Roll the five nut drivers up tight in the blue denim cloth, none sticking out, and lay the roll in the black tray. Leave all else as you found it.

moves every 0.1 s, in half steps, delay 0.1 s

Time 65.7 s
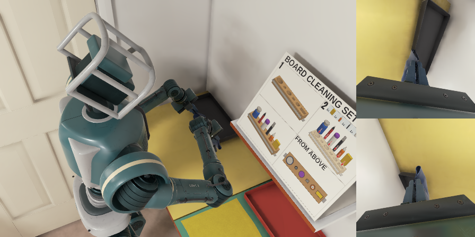C546 R531799508538582543424554463005e523752411 L512800551549584523576446536004e421781509

Re509520500 L500498500e511526510
Re509522500 Le514530511
Re510524502 L500498500e517534512
R498496501e510526502 Le517536514
Re511526504 Le518536516
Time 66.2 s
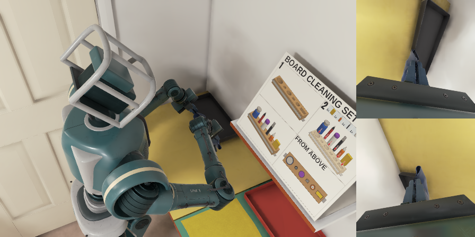C546 R531799508538582543424554463005e525757411 L512800551549584523576446536004e424789512

Re509524505 Le520534515
Re508524503 Le519532513
Re506522504 Le519530513
R500500500e506522504 L500500500e517526514
Re506518504 Le517522512
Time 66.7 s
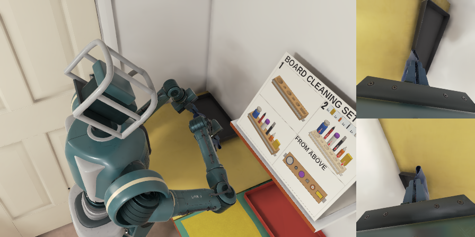C546 R531799508538582542424554463005e528764412 L512800551549584523576446536004e428798516

Re505514502 Le515518509
R498500501e503512503 L500500500e511514506
Re501508502 Le506510504
hold
hold
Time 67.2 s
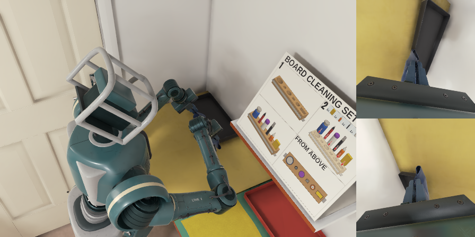C546 R531799508538582542424554463005e529768413 L512800551549584523576446536004e432803518

hold
hold
R505502511504498500500 L502502510501500497500
R509502525508496499500 L506502524502500495500
R511502543513494494500 L512502545503500492500
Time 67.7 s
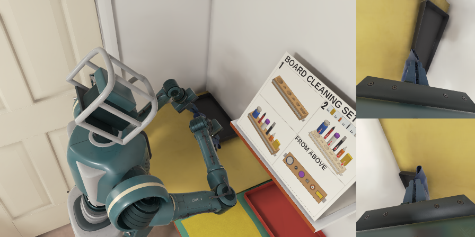C546 R532799510538581544425555464005e529768413 L512800553549584523576445536004e431803518

R515502561518492492500 L517500561505502487500
R519502571522490490500 L519500571508500483500
R520504572522488490500 L520502572508500483500
R519506571520488491500 L519504571506500484500e503494512
R518510564518490492500 L518510564507500486500
